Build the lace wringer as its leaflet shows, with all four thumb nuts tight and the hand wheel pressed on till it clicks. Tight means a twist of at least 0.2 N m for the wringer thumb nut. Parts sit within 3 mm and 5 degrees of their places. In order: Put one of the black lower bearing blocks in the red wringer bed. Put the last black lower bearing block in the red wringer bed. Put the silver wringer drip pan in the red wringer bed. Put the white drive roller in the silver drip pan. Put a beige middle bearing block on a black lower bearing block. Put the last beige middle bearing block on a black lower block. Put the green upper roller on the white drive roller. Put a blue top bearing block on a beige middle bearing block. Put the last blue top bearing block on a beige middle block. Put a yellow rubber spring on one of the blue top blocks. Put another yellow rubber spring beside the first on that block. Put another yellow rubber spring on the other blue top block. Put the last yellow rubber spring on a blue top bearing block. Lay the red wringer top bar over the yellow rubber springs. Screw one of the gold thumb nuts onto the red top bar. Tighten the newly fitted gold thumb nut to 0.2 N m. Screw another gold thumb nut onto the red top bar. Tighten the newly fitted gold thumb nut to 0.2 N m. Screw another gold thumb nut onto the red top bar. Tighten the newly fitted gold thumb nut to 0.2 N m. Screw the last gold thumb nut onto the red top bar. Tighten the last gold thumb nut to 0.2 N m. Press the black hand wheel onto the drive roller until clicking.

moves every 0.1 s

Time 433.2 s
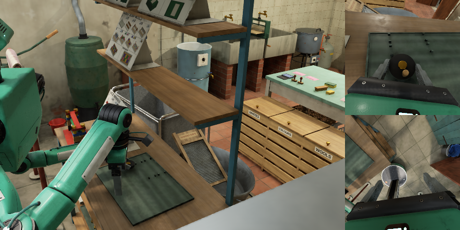C526 R460656454500600500506500400110e416639381 L439760633576562520526500403069e316719574

L494453502499503503500
L488457505498506506500
L482471508498509509500
L477485510498511512500
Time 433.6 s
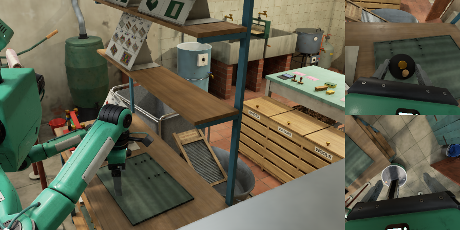C526 R460656454500600500506500400110e416639381 L434742635572569513518500402069e314718582

L475492510498512513500
L474492510499513514500
L473493510499513514500e492488542
L474493510500513514500
